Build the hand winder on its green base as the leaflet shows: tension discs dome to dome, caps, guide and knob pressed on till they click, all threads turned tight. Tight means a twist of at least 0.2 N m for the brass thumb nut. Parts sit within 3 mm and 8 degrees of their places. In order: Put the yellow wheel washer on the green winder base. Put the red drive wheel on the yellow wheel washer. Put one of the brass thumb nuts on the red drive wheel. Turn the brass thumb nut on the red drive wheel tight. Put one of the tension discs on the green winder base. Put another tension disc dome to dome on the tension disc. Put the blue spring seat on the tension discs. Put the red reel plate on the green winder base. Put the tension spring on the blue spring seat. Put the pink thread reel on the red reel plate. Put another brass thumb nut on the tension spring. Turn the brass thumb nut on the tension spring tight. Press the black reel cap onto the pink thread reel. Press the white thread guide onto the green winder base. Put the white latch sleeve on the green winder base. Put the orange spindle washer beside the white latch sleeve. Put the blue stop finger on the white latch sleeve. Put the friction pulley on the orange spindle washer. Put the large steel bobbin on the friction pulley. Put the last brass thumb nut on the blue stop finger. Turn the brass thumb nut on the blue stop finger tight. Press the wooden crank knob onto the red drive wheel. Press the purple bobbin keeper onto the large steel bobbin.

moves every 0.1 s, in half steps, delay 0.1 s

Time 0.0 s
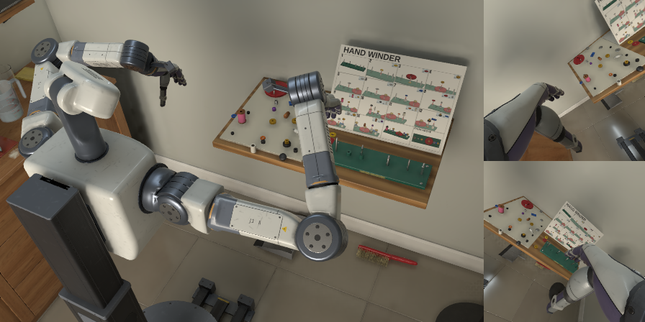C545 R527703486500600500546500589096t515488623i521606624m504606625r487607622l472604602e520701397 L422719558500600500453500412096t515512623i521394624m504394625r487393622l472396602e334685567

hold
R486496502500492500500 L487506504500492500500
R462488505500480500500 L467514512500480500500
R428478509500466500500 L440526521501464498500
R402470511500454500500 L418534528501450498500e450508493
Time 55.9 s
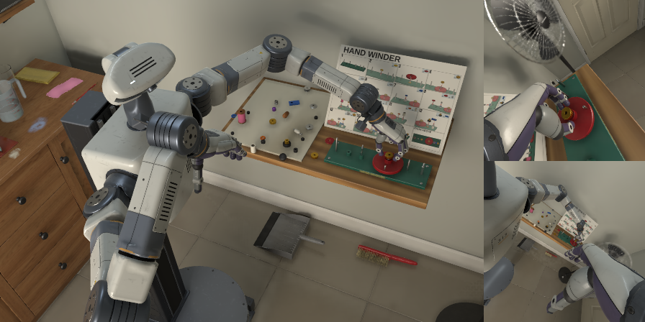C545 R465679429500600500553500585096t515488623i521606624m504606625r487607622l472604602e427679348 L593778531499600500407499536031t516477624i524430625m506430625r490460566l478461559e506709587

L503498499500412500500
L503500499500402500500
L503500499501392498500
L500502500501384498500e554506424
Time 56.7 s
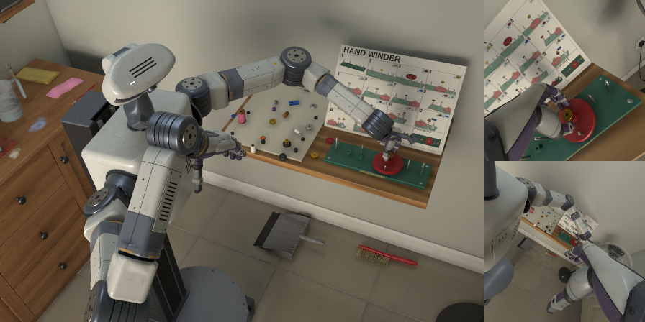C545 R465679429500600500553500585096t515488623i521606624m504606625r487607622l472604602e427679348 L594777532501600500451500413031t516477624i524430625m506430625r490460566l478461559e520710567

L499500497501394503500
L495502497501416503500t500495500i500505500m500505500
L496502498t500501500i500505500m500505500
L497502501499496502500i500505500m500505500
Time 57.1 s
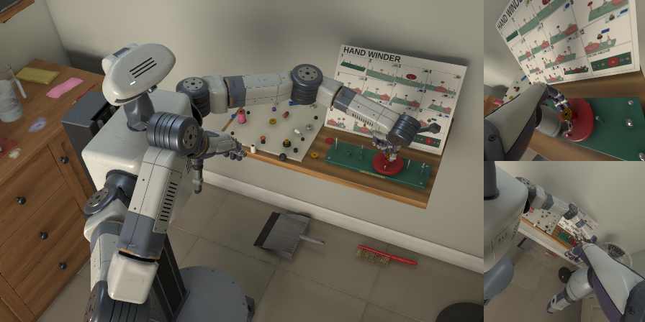C545 R465679429500600500553500585096t515488623i521606624m504606625r487607622l472604602e427679348 L594777531500600500514500401022t515473625i524435625m506435625r490460566l478461559e526713548

L499502502500550500500i500503500m500505500
L500502500500592500500t501494499i499502499m500502499e476480591
L500500500500616500500t501488497i499504498m500503498r500500498l501500498
L500500500499622502500t501483496i499506498m500505497r500500497e459474607
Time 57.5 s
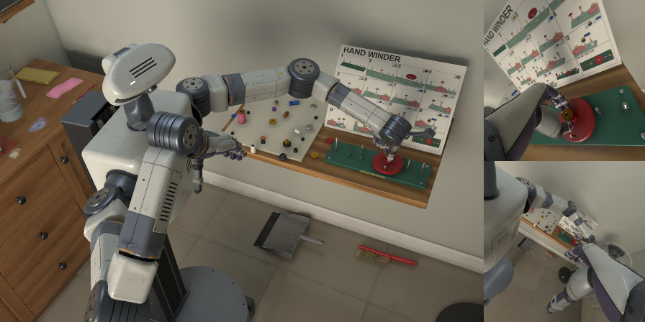C545 R465679429500600500553500585096t515488623i521606624m504606625r487607622l472604602e427679348 L594778532500600500466500406019t515473624i524438625m506439625r490460565l479461559e523711560

L500500500500624500500t501486496l501500497
L500498500498622499500t500486496i499507498m500506497r500500497
L500498500497622501500r500500497l500500498e441488591
L500498500497620501500t500487497l500500498
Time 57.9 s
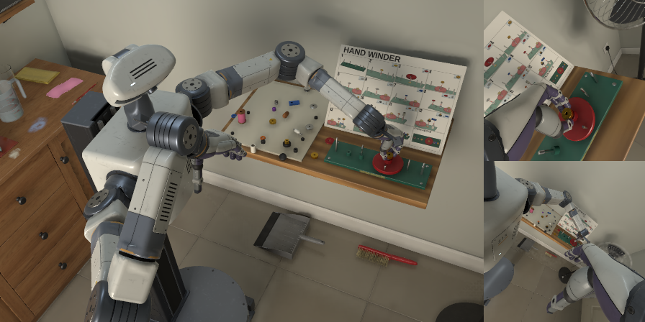C545 R465679429500600500553500585096t515488623i521606624m504606625r487607622l472604602e427680348 L594778531500600501412500453018t515471624i524437625m506438625r490460562l479460556e516709575

L498498499498608499500i498508498r500500497l500500498e460486553
L498500499498590499500
L498500499498578499500t500488497i498509497r500499497l500499498
L500500500498574499500
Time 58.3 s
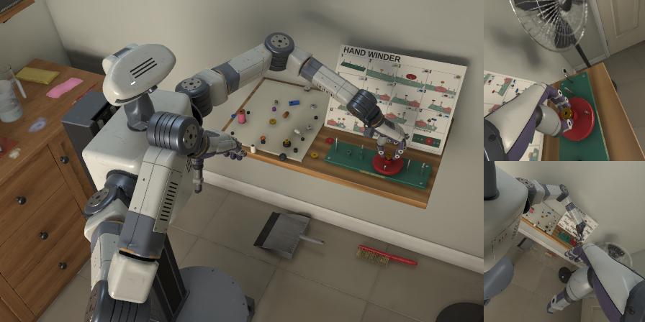C545 R465679429500600500553500585096t515488623i521606624m504606625r487607622l472604602e427679348 L594778531500600501402499520018t515470624i524437626m506437625r490460559l479460554e508707586

L499498502497572501500
L499498502499570502500m499508497r500499499l500499498
L500498500499570502500
L500498500500578500500e520542474
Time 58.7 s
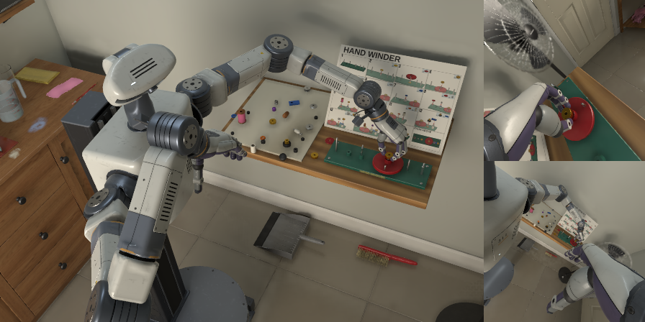C545 R465679429500600500553500585096t515488623i521606624m504606625r487607622l472604602e427679348 L594778531500600501427499569018t514470624i524437625m506438625r490458557l478459551e507709586

L500498500498584499500r499499499e523556463
L499498502497588501500t501489497i499508498m501507498
L499500502499590502500t501488496r499499499
L500500500500590500500t501490497i499507498m500506498
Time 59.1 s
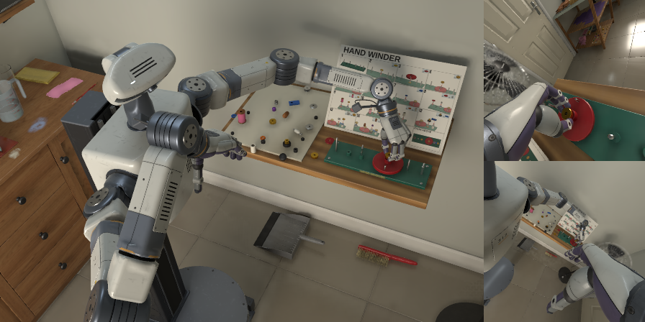C545 R465679429500600500553500585096t515488623i521606624m504606625r487607622l472604602e427679348 L594778531500600500470500595018t515470624i524437625m506437625r490458556l478459551e511717579

L498500499500574500500t500496499i499503499m499503499
L497498501500546500500t500501501i500499500m499500500
L497498501500520500500t500502500i500497500m500497500
Lt500504500i500495500m500495500
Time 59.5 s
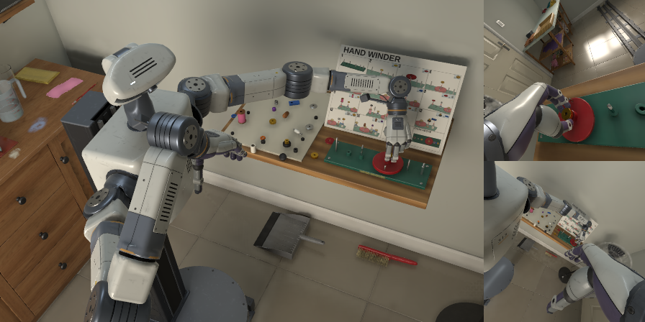C545 R465679429500600500553500585096t515488623i521606624m504606625r487607622l472604602e427679348 L594778531500600500512500599020t515472625i524436626m505437626r489457556l478459551e521719563

L499500502502502501500t500505500i500494500m500493500r500500503l500501503
L500500500t500503500i500496500m501494500r500501504
Lm501497500r501502507l501502506
Lr500501504l501501504
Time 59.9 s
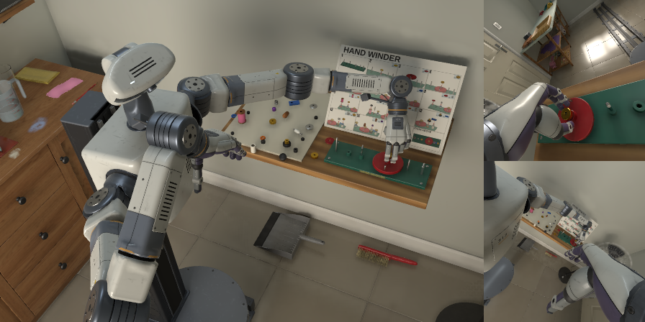C545 R465679429500600500553500585096t515488623i521606624m504606625r487607622l472604602e427679348 L594778531500600500514500599031t514476625i524430625m506430626r490458559l478460553e521719561

L499500502500498500500r500499503l500500503
L501500503500474500500r500500502l500500502
L502500501500444500500r500500502
L499500502500418500500l501501502
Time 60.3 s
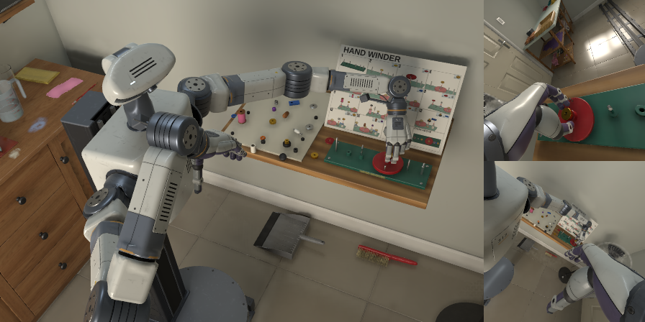C545 R465679429500600500553500585096t515488623i521606624m504606625r487607622l472604602e427679348 L594778531500600501503499600031t514476624i524430625m506430626r490459564l478460558e520719563

L497500501498404499500r500500502
L498498499498402499500r500501501e444476584
L499498497498412499500r500501501
L500498496499420497500
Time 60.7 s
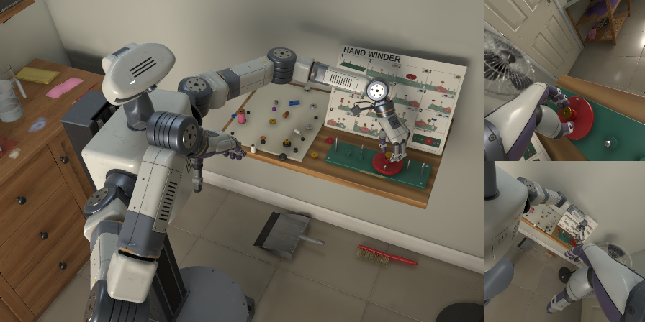C545 R465679429500600500553500585096t515488623i521606624m504606625r487607622l472604602e427679348 L594778532499600501444499583031t514476624i524430625m506430626r490459566l479461559e510717582

L499500497499422497500
L498500499498424499500
L500500500498424499500
L500500500500420500500
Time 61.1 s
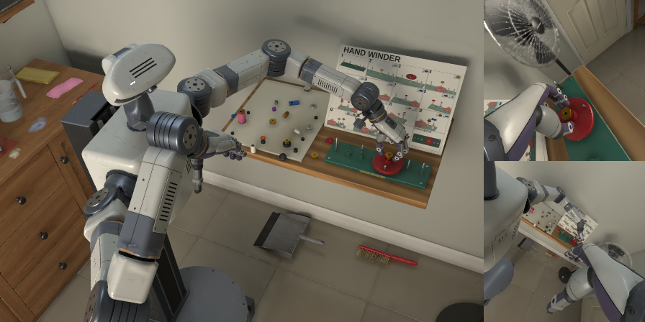C545 R465679429500600500553500585096t515488623i521606624m504606625r487607622l472604602e427679348 L593778531500600500410500545031t514476624i524430625m506430626r490460566l479461559e505713588

L501500498500414500500
L503500499500406500500
L503500499500400500500
L503500499502394501500
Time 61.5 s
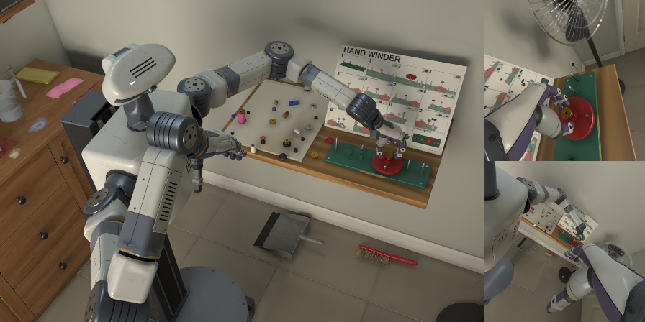C545 R465679429500600500553500585096t515488623i521606624m504606625r487607622l472604602e427679348 L593778531500600499401500487031t514476624i524430625m506430626r490460566l479461559e507714585

L500500500502392501500
L500500500502390501500e550510418
L500502500502392501500
L500500500502390501500
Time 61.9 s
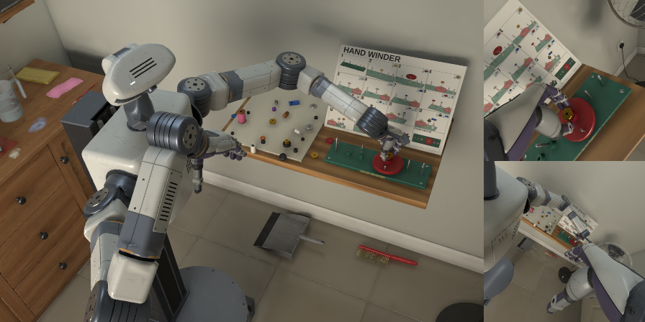C545 R465679429500600500553500585096t515488623i521606624m504606625r487607622l472604602e427679348 L594778532501600499435500424031t514476624i524430625m506430626r490460566l479461559e516717573

L498502499501390503500
L496502498501396503500t501495500i500505500m500506500
L497502496501410503500
L496502498501438503500t500495500i500506500m500506500
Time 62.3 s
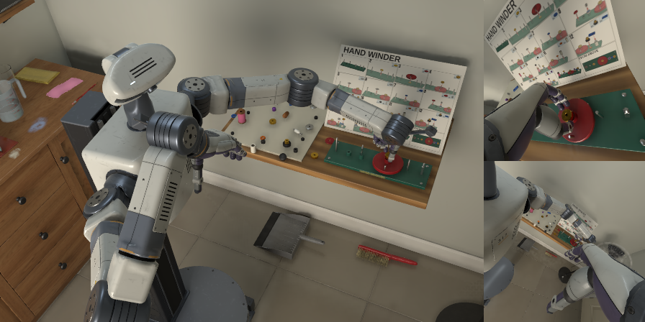C545 R465679429500600500553500585096t515488623i521606624m504606625r487607622l472604602e427679348 L594778532501600500500500400026t515474625i524433626m506432626r490460566l479461559e524720554

L498502499501476503500t500501500i500506500m500506500
L499500502499522502500t500501500i500506500m500506500e497492523
L499500502500566500500t500498499i499501499m500501499
L500500500498596499500t501492498i499503498m500502498r500500499
